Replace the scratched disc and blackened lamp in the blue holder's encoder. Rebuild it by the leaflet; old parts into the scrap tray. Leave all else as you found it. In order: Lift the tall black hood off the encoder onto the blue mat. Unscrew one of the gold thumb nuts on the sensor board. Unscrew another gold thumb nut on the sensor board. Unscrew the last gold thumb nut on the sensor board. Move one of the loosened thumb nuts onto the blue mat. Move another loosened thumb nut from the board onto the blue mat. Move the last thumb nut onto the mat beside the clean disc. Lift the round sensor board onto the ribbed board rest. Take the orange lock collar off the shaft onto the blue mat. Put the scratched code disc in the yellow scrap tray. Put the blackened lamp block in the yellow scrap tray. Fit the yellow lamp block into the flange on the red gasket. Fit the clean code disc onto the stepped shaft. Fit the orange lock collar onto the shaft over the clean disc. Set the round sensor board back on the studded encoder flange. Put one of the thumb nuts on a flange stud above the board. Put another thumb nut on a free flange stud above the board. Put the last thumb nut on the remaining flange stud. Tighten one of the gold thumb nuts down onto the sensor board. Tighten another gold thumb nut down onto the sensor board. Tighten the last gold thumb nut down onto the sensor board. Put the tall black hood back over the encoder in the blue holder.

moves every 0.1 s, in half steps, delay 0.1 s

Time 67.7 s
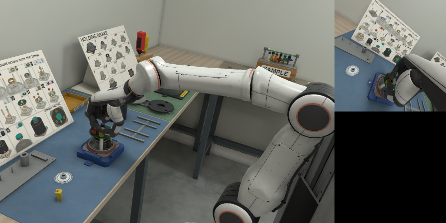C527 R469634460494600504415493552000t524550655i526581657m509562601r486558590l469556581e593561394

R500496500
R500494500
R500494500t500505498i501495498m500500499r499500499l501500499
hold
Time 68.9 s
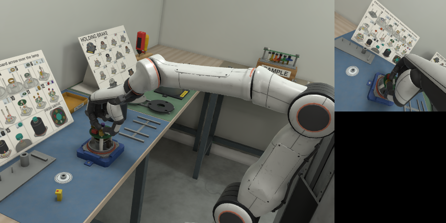C527 R469632460494600504415493552000t524550655i526580657m509562597r486558587l470557578e593561394

R510452514t501511495i502489494m500501497r500501497l500501497
R530456535m500501496r499501496l500501497
R555478567m500500496l500501497
R564514579m500501496r500501497
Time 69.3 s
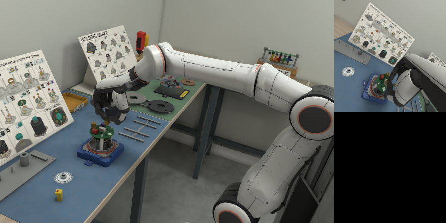C527 R474624466494600504415493552000t524550655i526580657m509563593r486560582l469558575e593561393

R557554568r500501498
R546588554t501510495i502490494l500500499
R539608548
R532610539r500501499
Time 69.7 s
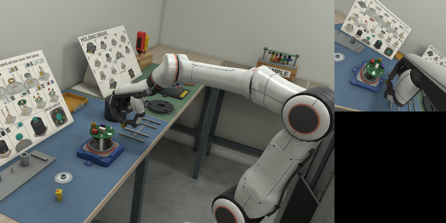C527 R485637480494600503415493552001t524550655i526580657m509564590r486560580l469559573e589561389

R525598527i502490495
R514572516
R506538506
R503514499
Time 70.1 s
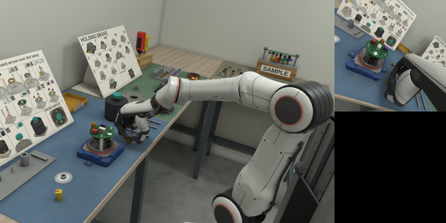C527 R489655485494600503415493552001t524550655i526580658m509564590r486561580l468559573e583559393

hold
R498500499
hold
hold
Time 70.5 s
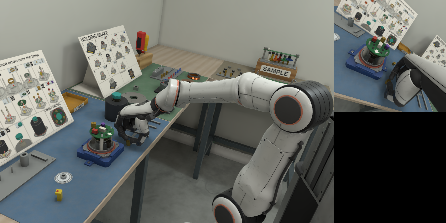C527 R490656485494600503415493552001t524550655i526580658m509564590r486561580l469559573e583559393

Rt500505498i501495498
Rt500500501i500499500
Rt500499500i500501500
Rt500498500i500502500
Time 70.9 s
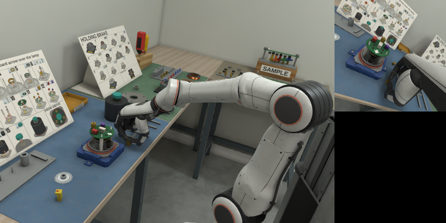C527 R490656485494600504415493552001t524550655i526580658m509564590r486561580l469559573e583559393

Rt500497500i500503500
Rt500497500i499504500
Rt500496500i499504500m500500501r500500501l500500501
Rt500499499i499504499m500499507r500500504l500500504
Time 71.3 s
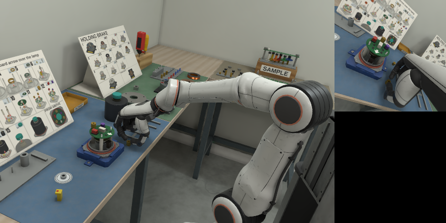C527 R489656485494600503415493552006t524547655i525584658m509564590r486561580l468559573e583559394

Ri500502499m500497510r500499506l501498504
Rt500501500m500498511r500497510l502497508
Rm500500503l501499505
Rm500500503r500499503l500500504
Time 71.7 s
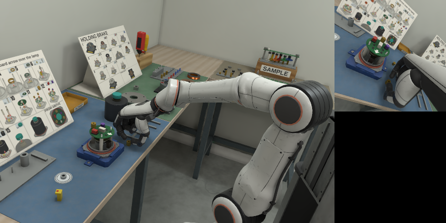C527 R489656485494600503415493552007t524546655i525587657m509561601r486558589l469556580e583559394

Rm499500503r500500503l500500502
Rl500500502
Ri500499500m500501503l501500502
R491476495t500497500i499502500r500499501l501499502
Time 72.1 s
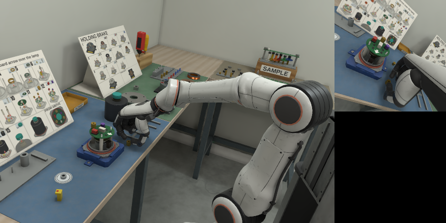C527 R489656485494600503415493552007t524547655i525587657m509561603r486558593l469557583e583559394

R479436489r500499501
R462402481i500502500
R445388475
R434404471
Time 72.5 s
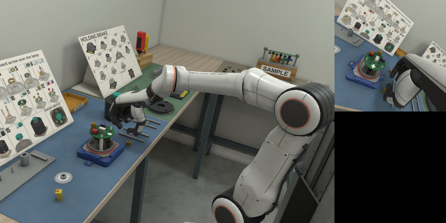C527 R483641482494600504415493552011t524544655i525589657m509562605r486557594l470555585e586560392

R427432466
R417466463
R409490460
R428502467
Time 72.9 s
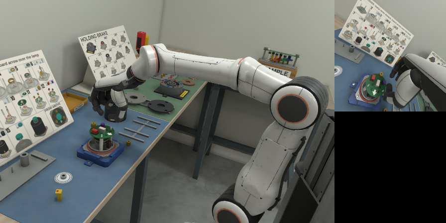C527 R466628475495600504415494552011t524544655i525590657m509562605r486557594l470555585e584559397

R466504483
hold
hold
hold
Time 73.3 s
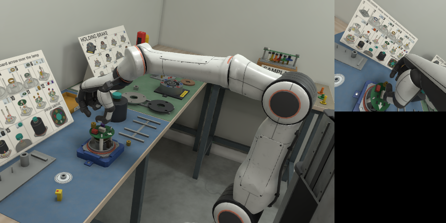C527 R459629472495600504415493552011t524544655i525590657m509562605r486557594l470555585e580558401

hold
R503514499
R504528498
R504526498
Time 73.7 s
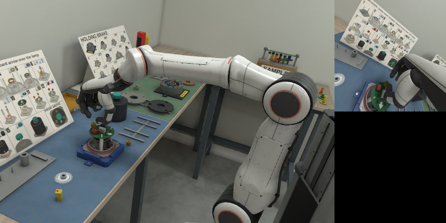C527 R460631472494600504415493552011t524544655i525590657m509562605r486557594l470555585e580558401

R503512499
R500504500
hold
hold
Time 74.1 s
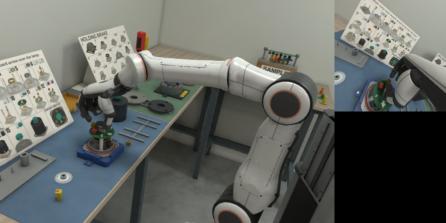C527 R460634472494600504415493552011t524544655i525590657m509562605r486557594l470555585e580558401

Rt500504500i500497500
Rt500506500i500494500
hold
Rt500503500i501494500
Rt500502500i501494500
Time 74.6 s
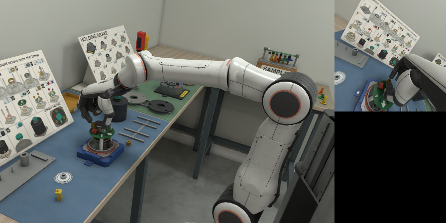C527 R460634472494600504415493552003t524549655i525585657m509562605r486557594l470555585e580558401

Rt500497500i501494500
Rt500501498i500497498
Rt501503498m500500498r500500498l500500498
R503500499t501506498i501496497m500500497r500501497l500501497
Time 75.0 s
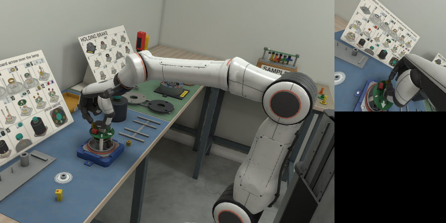C527 R460634472494600504415493552002t524548655i526580658m509562605r486557594l470555585e580558401

Rm500500496r500501496
Rt500504499l501500498
R500500500
hold
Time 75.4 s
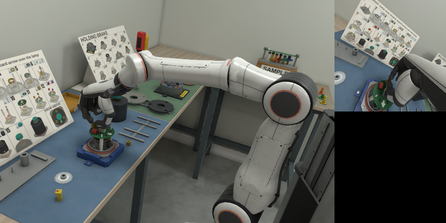C527 R460634472494600504415493552001t524550654i526581656m509562601r486558590l470556581e580558401

Rm500500499
R500498500
R500494500
R500492500
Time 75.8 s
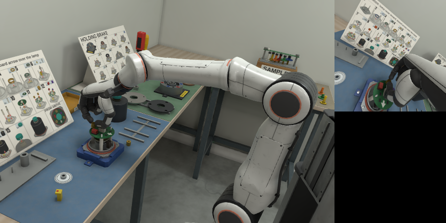C527 R460634472494600504415493552001t524549654i526580656m509562600r486558590l470556581e580558401

R500492500
Rt501505498i500495498m500500499r499500498l500501499
hold
Rt501507497i501494497m500500498r500501498l500501498
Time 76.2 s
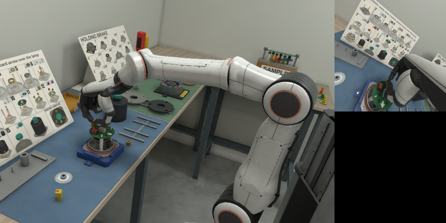C527 R460633472494600504415493552000t524549655i526580656m509562600r486558589l470556581e580558401

hold
Rt501508497i501493497m500500498r500501498l501500498
hold
R503496499t502509496i502491496m500500498r500500498
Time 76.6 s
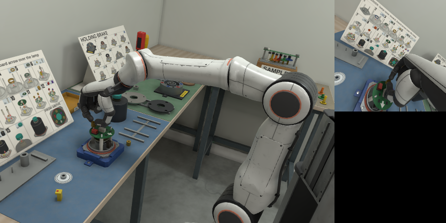C527 R460632472494600504415493552000t524549655i526580657m509562598r486559587l470557578e580558401

R503490499t502510495i502490495m500500498r500500498l500500498
R500480500t502511495m500500497r500501497l500501498
R496460495t501512495m500501496r499501497l500501498
R491450485i502489494m500501496r499501497l500501498
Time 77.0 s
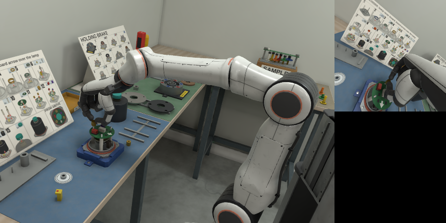C527 R460630472494600504415493552000t524550655i526580657m510562595r486559584l469557576e581558401

R473474460i502489495m500501497r500501497l500501497
R456514435t502511495i502490495m500500498
R449556426m500500498r500502498
R453584431
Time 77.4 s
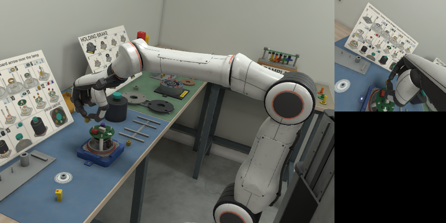C527 R454626463494600504415493552001t524550655i526580658m510564591r486560581l469559573e581558402

R457598436
R462594444
R475586461
R488574481t502510495
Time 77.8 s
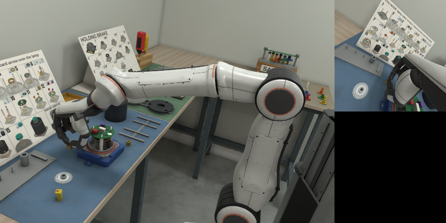C527 R444645450495600504415493552001t524550655i526580658m510564589r486561580l469559573e574558405

R497546493
R501522498
hold
hold
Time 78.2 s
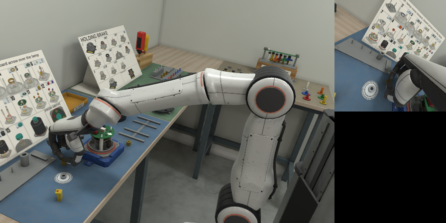C527 R442656447494600504415493552001t524550655i526580657m510564589r486561580l469559573e570558406

R502500501
hold
Rt501508496i501493496
Rt500503499i500497499
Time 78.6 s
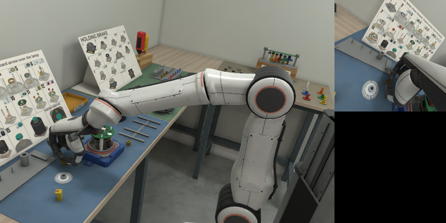C527 R442656447494600504415493552001t524550655i526580657m510564589r486561580l469559573e570558406

Rt500499500i500501500
Rt500498500
Rt500497500i500502500
Rt500497500i500503500
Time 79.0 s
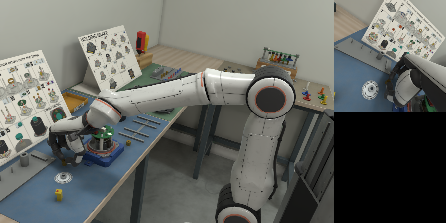C527 R442656447494600504415493552002t524549655i526581657m510564589r486561580l469559573e570558406

Rt500496500i499505500m500500501r500500501l500500501
Rt500499500i499505500m500499507r500500504l501498505
Ri499503499m499499508r500497508l500498504
Rm499500509r500498505l501498508
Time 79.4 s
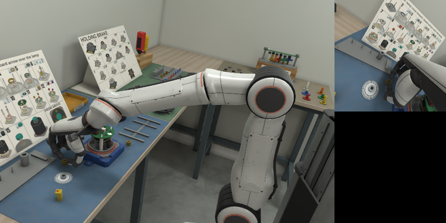C527 R443656447494600504415493552008t524545655i525586658m510563592r486561582l469558574e570558406

Rt500501500m499500508r500496506
Rm500500503r500497505l501499506
Ri500499500m500500503
Rm500500503r500500503
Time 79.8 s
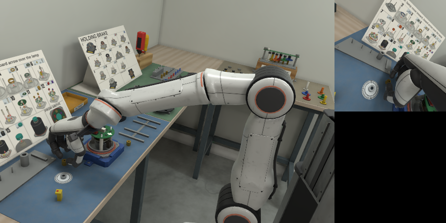C527 R442656447494600504415493552007t524546655i525587657m509562602r486556590l469556583e570558406

Rr500501502
R503492502t501497500i500502500m500500503r500501502
R514464511499498502500t500495500i499505500
R529430525500496500500
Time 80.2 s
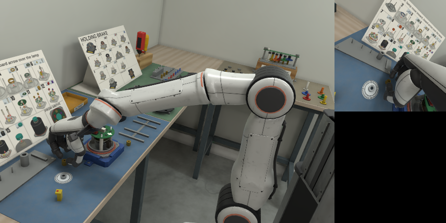C527 R443656447494600504415493552007t524546655i525588657m509562604r486557593l470556584e571558406

R547404541500494500500
R558400550498492499500
R563414553498490499500
R562440552501490498500
